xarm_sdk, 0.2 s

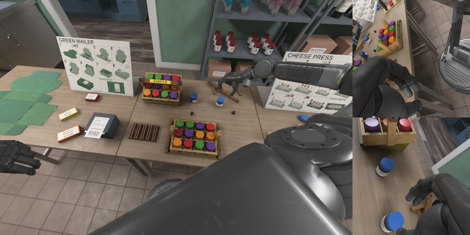R 386 -496 953, 3 1 -100, 96 28 3, 47, tips 15 16 125, 24 78 126, 6 78 125, -10 40 66, -21 39 60. L 333 319 1048, 0 0 -100, 33 94 0, 10, tips 15 -34 125, 24 -60 125, 6 -59 125, -10 -40 66, -21 -39 59. Base. Head -27 56. Camera 54 -33 1459, 50 -25 -83, -45 -89 0
right.set_servo_cartesian([385.7, -496.4, 952.9, 178.3, -0.2, 106.5])
right.set_gripper_position(412)
right.move_thumb(15.2, 16.2, 124.6)
right.move_index(23.7, 78.0, 125.7)
right.move_middle(6.5, 77.6, 125.5)
right.move_ring(-10.0, 40.2, 65.9)
right.move_little(-21.1, 38.8, 59.8)
left.set_servo_cartesian([333.0, 318.8, 1047.9, -180.0, 0.2, 160.5])
left.set_gripper_position(92)
left.move_thumb(15.0, -33.8, 124.6)
left.move_index(24.0, -59.5, 125.0)
left.move_middle(6.1, -59.0, 125.3)
left.move_ring(-9.9, -40.4, 65.9)
left.move_little(-21.5, -39.2, 59.4)
base.move(0.0, 0.0, 0.0)
head.move(-27.0, 56.0)

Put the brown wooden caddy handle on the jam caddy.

right.set_servo_cartesian([405.5, -517.3, 950.1, 178.3, -0.3, 90.0])
right.set_gripper_position(411)
right.move_thumb(15.4, 16.3, 124.6)
right.move_index(23.6, 77.9, 125.8)
right.move_middle(6.4, 77.9, 125.4)
right.move_little(-20.9, 38.7, 59.8)
left.set_servo_cartesian([333.3, 319.0, 1047.8, -179.9, 0.1, 160.5])
left.set_gripper_position(91)
left.move_thumb(15.0, -34.7, 124.5)
left.move_middle(6.1, -58.9, 125.3)
left.move_little(-21.3, -39.2, 59.3)
base.move(0.1, 0.0, 0.0)
